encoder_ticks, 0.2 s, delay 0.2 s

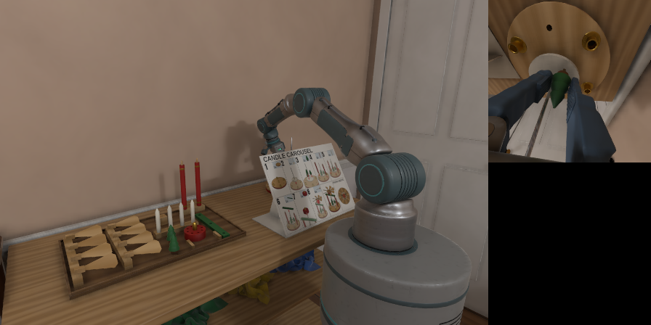R joints 10 59 55 -22 70 102, 726 -204 104, -10 -33 -94, 97 -24 -2, 31. Torso joints 154. Base. Camera -388 686 507, 83 -49 -25, -51 -86 0
2156,2720,2671,1802,2845,3212,31,154,0,0,2048

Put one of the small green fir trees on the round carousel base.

2157,2734,2662,1803,2846,3211,0,154,0,0,2048
